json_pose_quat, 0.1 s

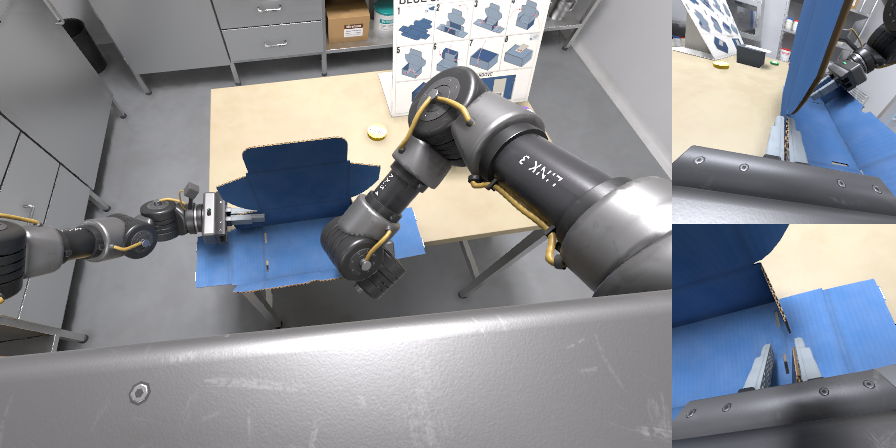R 413 -84 882, 61 3 -80, 5 -100 -1, 31. L 493 136 905, 5 -98 -17, -100 -6 1, 3. Base. Head -6 63. Camera 112 -4 1579, 45 -5 -89, -10 -100 0
{"right": {"position": [0.413, -0.084, 0.882], "rotation": [0.010, -0.947, -0.021, -0.320], "gripper": 0.031}, "left": {"position": [0.493, 0.136, 0.905], "rotation": [0.446, 0.558, -0.523, 0.465], "gripper": 0.003}, "base": [0.000, 0.000, 0.000], "head": [-0.098, 1.101]}

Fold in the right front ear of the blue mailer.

{"right": {"position": [0.428, -0.083, 0.875], "rotation": [0.008, -0.964, -0.021, -0.265]}, "left": {"position": [0.493, 0.135, 0.905], "rotation": [0.444, 0.558, -0.524, 0.466], "gripper": 0.000}}
